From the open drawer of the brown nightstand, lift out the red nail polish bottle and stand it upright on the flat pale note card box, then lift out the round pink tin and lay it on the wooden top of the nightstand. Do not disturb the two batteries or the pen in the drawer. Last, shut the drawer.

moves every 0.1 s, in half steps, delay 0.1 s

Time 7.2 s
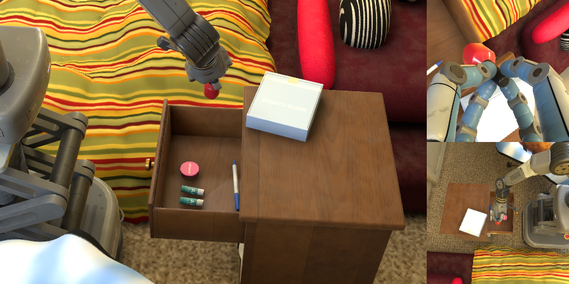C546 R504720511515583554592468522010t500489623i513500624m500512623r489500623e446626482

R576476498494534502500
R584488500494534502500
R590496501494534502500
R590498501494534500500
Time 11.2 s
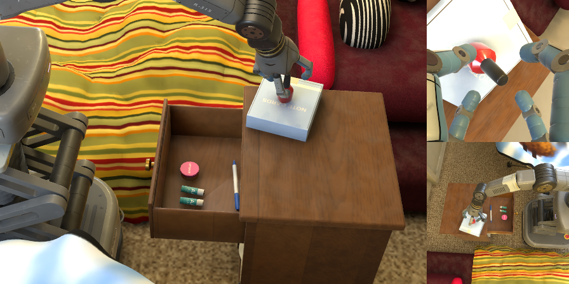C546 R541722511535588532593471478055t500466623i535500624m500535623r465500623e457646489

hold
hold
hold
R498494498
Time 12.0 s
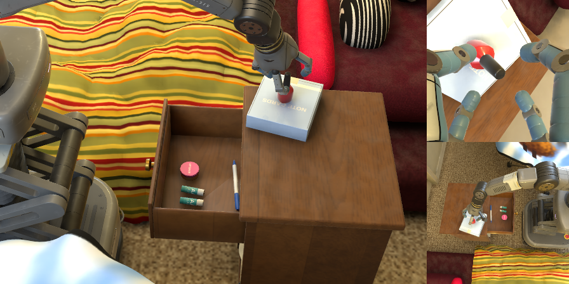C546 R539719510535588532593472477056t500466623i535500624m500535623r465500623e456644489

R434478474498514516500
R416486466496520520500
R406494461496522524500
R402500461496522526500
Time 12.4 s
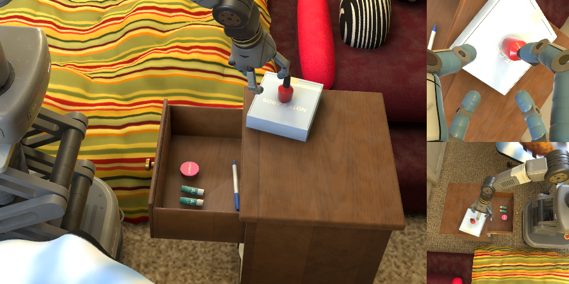C546 R525715504528592527592482467056t500466623i535500624m500535623r465500623e450631487

R408512465496522528500
R416530468496524528500
R432554472496524528500
R448574478496524528500
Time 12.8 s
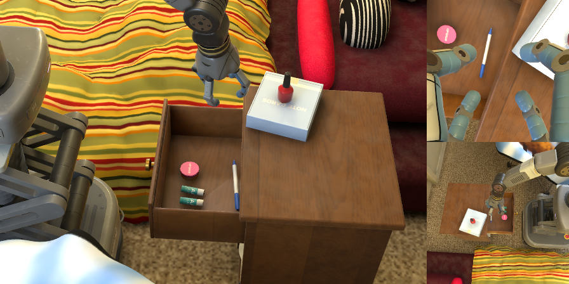C546 R506720497514597520587498451056t500466623i535500624m500535623r465500623e444622485

R462590484496524526500
R468596488496522524500
R472598488496522524500
R474596488498522524500
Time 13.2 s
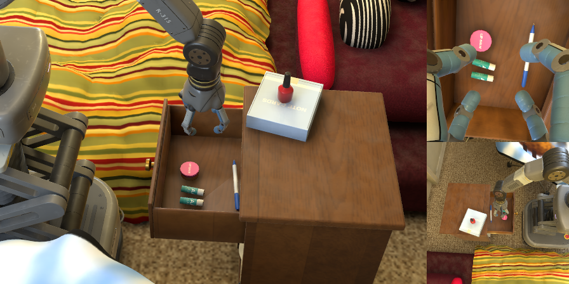C546 R497743493496599516575514435056t500466623i535500624m500535623r465500623e453636484

R478588490498518520500
R482574492498514514500
R490552496
R496530498
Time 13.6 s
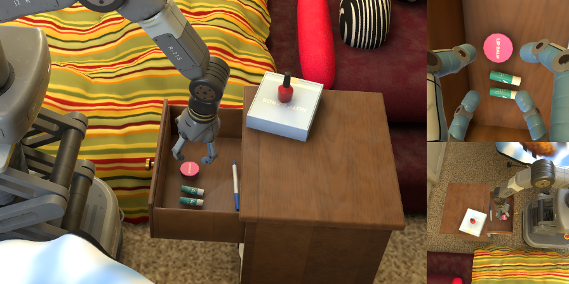C546 R493758491486598516566521428056t500466623i535500624m500535623r465500623e457647484

R498512500
hold
hold
R498506500
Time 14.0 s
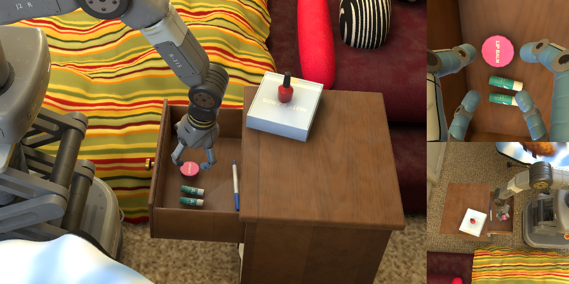C546 R493761491486598516566521428056t500466623i535500624m500535623r465500623e458651483

R498518502
R496536504
R494546506
R492542506
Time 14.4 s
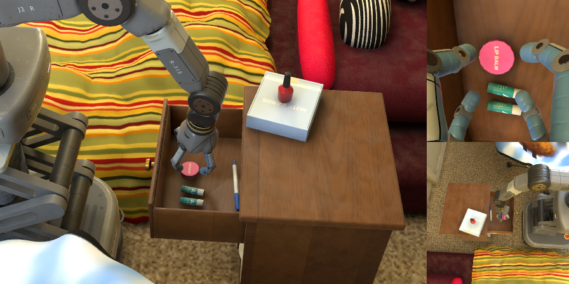C546 R493767492486598516566521428056t500466623i535500624m500535623r465500623e459654484

R494532506
R496524504
R496520502
hold
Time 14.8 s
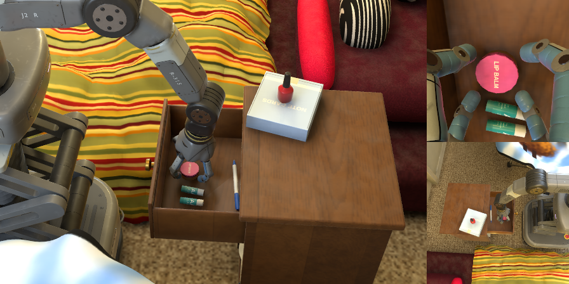C546 R492774493486598516566521428056t500466623i535500624m500535623r465500623e460661484

R498502500
hold
hold
Rt500507500i493500500m500494500r506500500
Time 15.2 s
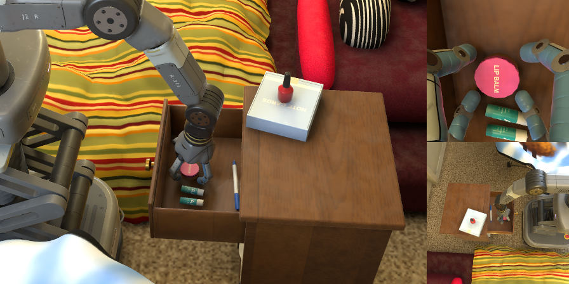C546 R491775493487598516566521428056t500466623i535500624m500535623r465500623e460662485

Rt500513500i487500500m500488500r512500500
Rt500513500i487500500m500488500r512500500
Rt500502499i496500499m500496499r505500499
Rt500504498i494500497m500493497r507500497
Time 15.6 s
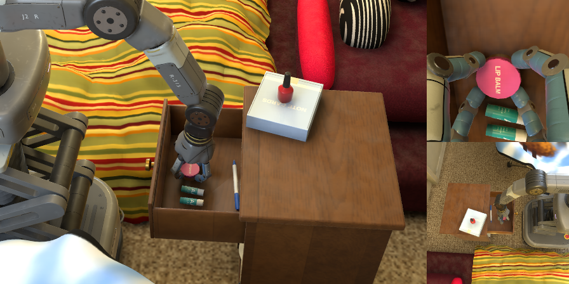C546 R491775493487598516566521428038t500476624i525500624m500527624r473500624e460662485

Rt500508496i489500495m500487495r512500495
Rt500511496i486500494m500485494r515500494
hold
Rt500509496
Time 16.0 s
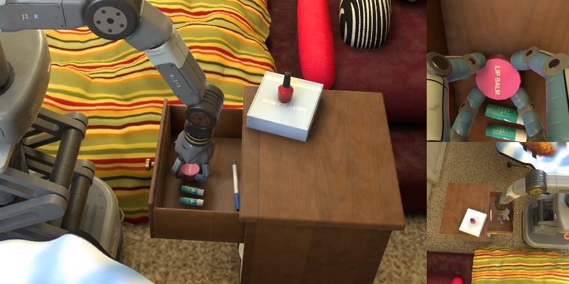C546 R491775493487598516566521428035t500477623i524500623m500526623r474500623e460662485

hold
Ri487500495
Ri487500495
R498496500
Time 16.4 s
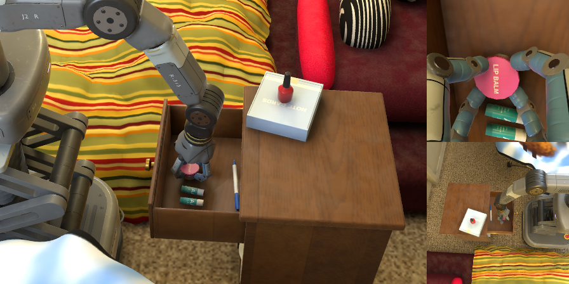C546 R491775493487598516566521428031t500480621i524500622m500524622r474500623e460662485

R500486498
R504474494
R506456492500504500500
R510440492500510500500
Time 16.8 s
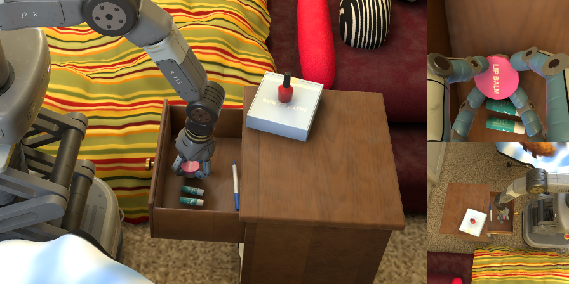C546 R492770493487598516565521427031t500480621i524500622m500524622r474500623e460658484

R514426490500520500500
R518418488500530498500
R520412488502536498500
R522412488502538498500
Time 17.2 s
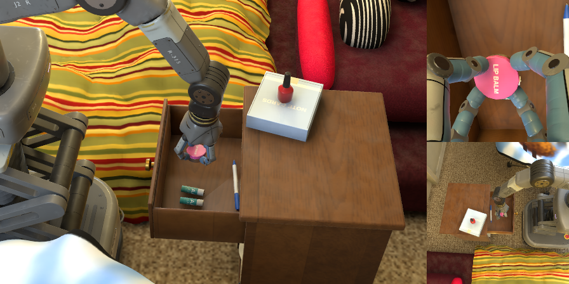C546 R496756491491598518553520417031t500480621i524500622m500524622r474500623e458648483

R528418488502538498500
R532426486502538498500
R544446480500536498500
R558464472500536498500
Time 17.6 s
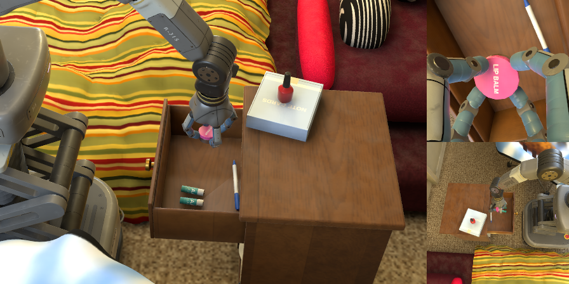C546 R503739488498598520528520406031t500480621i524500622m500524622r474500623e453638481

R570482468502536498500
R578494466502536498500
R578502466502536498500
R570506468500532498500
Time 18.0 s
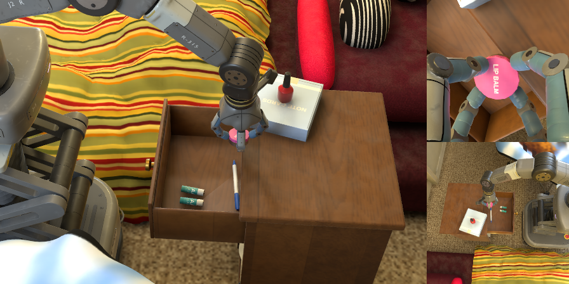C546 R519737482504598521502521402031t500480621i524500622m500524622r474500623e456645478

R548512478500522496500
R524518490500512496500
R508510496
R502502498
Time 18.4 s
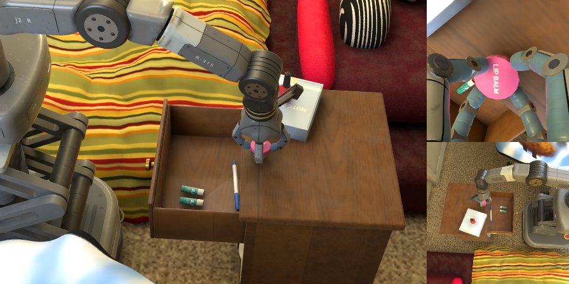C546 R528740478508598520488521403031t500480621i524500622m500524622r474500623e459660476

hold
hold
hold
R498500500
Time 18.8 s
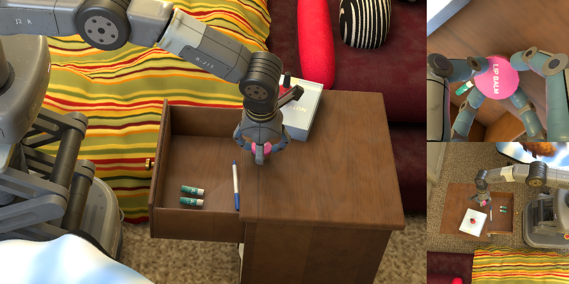C546 R528740478508598520488521403031t500480621i524500622m500524622r474500623e459660476

R498504500
R498508500
R500508500
R498508498
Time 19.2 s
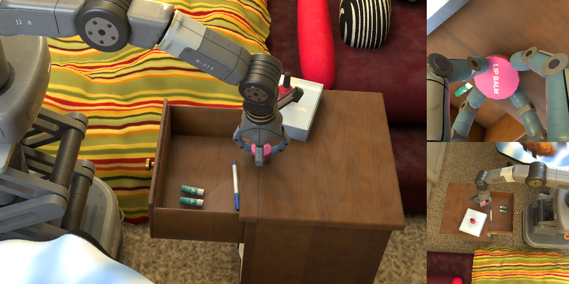C546 R528742478508598520488521403031t500480621i524500622m500524622r474500623e459661476

R498508498
R498498500
R498496500
hold
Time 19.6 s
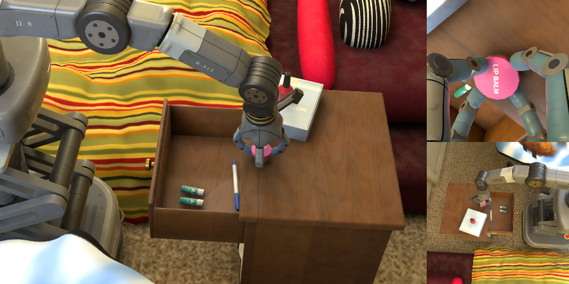C546 R528742478509598520488521403031t500480621i524500622m500524622r474500623e459662476

hold
hold
hold
Rt500504499i491500497m500491497r510500497
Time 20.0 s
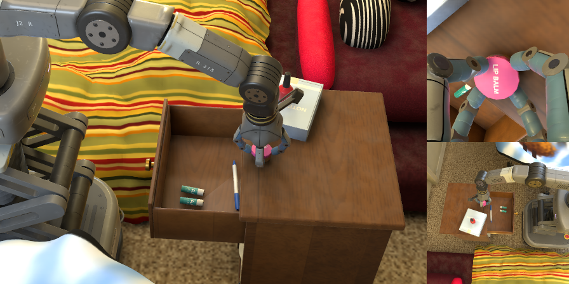C546 R528742478508598520488521403031t500480621i524500622m500524622r474500623e459662476

Rt500501499i497500499m500497499r503500499
Rt500499500i501500500m500501500r499500500
Rt500497500i503500500m500503500r497500500
Rt500493501i505500500m500505500r495500500
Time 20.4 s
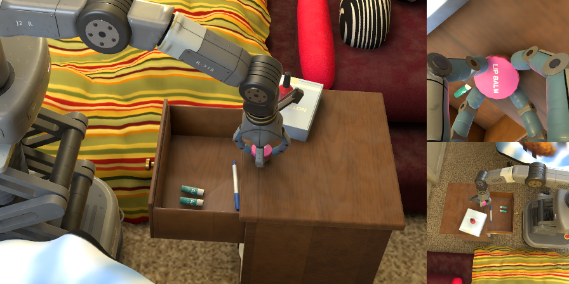C546 R528742478509598520488521403034t500479621i526500623m500526622r472500623e459662476

Rt500487502i509500500m500510501r491500500
Rt500486502i507500500m500507501r494500500
Rt500492501m500505501
Rt500498500
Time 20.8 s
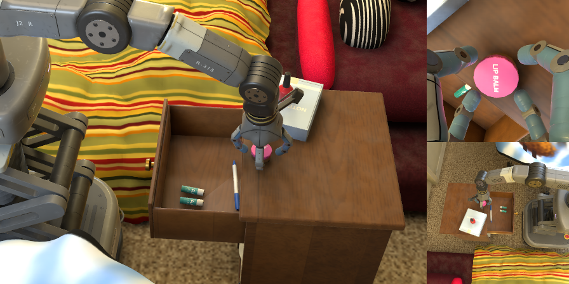C546 R528742478508598520488521403054t500465623i533500623m500533623r466500623e459662476

hold
Rt500501500
hold
R498494500
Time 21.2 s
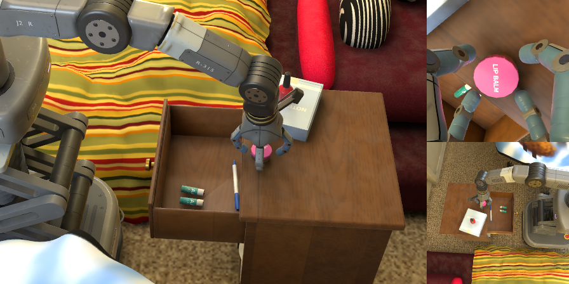C546 R528742478508598520488521403055t500465623i534500623m500534623r465500623e459662476

R496484500
R496472498
R490460498502498500500
R478456496504498498500
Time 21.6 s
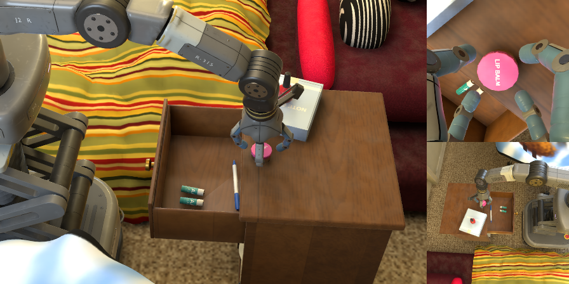C546 R527737478508598520488521403055t500466623i534500623m500534623r465500623e459657475

R454458494506498494500
R430464492508496494500
R412476492510496492500
R400492489512496492500
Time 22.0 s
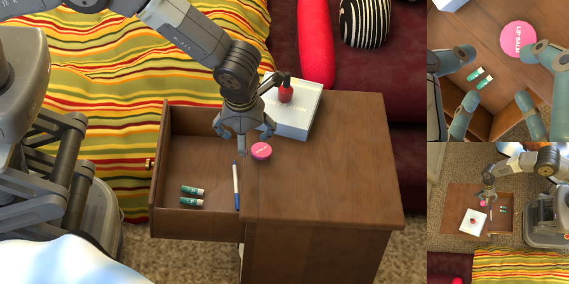C546 R517730477512596525491526404055t500466623i534500623m500534623r465500623e454641474

R392500487512494492500
R390500487512494492500
R390500489512494492500
R392502489512494492500
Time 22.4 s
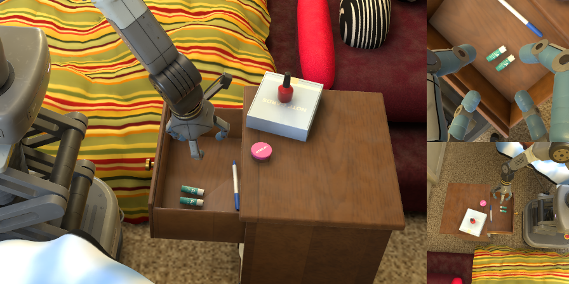C546 R495730474518592534497535406055t500466623i534500623m500534623r465500623e443626469

R394506489512494492500
R394512489512494492500
R404532489514494490500
R416556490514492490500
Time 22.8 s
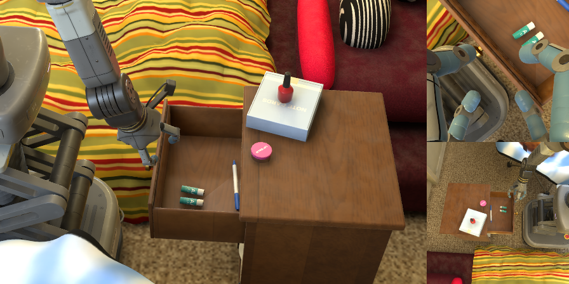C546 R472732472523587543503544410055t500466623i534500623m500534623r465500623e435619463

R436578492514492490500
R454592494512494490500
R470596496510494490500
R478592496510494492500
